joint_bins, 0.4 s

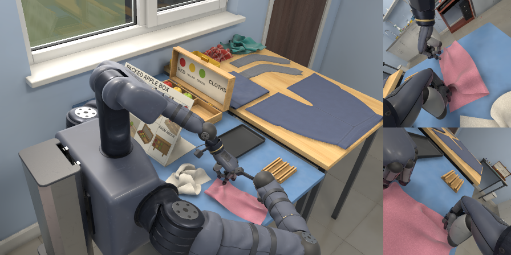R joints 68 36 -90 94 -140 55 -123, 592 -104 13, 0 0 -100, 96 28 0, 0, tips 21 44 80, 17 47 124, 6 44 74, -10 41 66, -23 38 60. L joints 81 34 -107 90 93 -32 -17, 541 57 14, 0 0 -100, -37 93 0, 0, tips 22 -44 81, 17 -46 124, 6 -43 75, -10 -40 66, -22 -39 59. Torso joints 636. Base. Camera -279 -627 1061, 54 59 -60, 77 -63 7

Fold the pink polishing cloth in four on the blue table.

128 128 128 128 128 128 128 0 128 128 128 129 128 128 128 128 128 128 128 128 128 128 128 127 131 129 128 130 127 123 0 128 128 128 128 127 128 128 128 128 128 128 128 128 128 128 128 128 128 128
